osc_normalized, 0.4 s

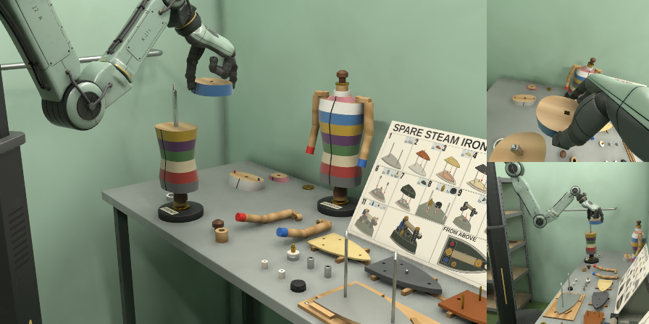R 586 -260 365, 24 16 -96, 46 -89 -3, 57, tips 19 4 149, 19 107 150, 8 54 76, -13 51 67. Base. Camera -930 -664 598, 94 20 -27, 21 -98 -2

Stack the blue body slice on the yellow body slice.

[0.261, 0.248, 0.130, -0.045, 0.000, 0.223, 0.27, 0.000, 0.000, 0.000, 0.000, 0.000, 0.000, 0.000, 0.000, 0.000, 0.000, 0.000, 0.000, 0.000, 0.000, 0.000]
